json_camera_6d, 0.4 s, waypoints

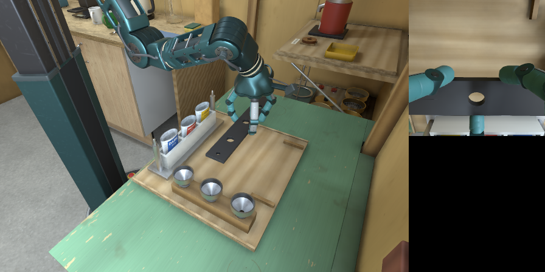R 124 -38 654, 5 78 63, -89 32 -32, 61, tips 0 -37 151, 31 18 151, -38 22 153. Base. Camera 560, -3 -76 -64
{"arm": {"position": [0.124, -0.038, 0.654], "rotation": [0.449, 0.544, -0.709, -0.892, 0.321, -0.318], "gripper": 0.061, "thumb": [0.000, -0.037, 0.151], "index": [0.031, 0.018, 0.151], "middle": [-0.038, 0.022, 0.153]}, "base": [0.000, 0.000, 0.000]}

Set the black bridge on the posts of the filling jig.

{"arm": {"position": [0.034, -0.070, 0.680], "rotation": [0.449, 0.535, -0.716, -0.891, 0.329, -0.313], "gripper": 0.047, "thumb": [0.000, -0.035, 0.151], "index": [0.029, 0.017, 0.151], "middle": [-0.028, 0.016, 0.151]}, "base": [0.000, 0.000, 0.001]}
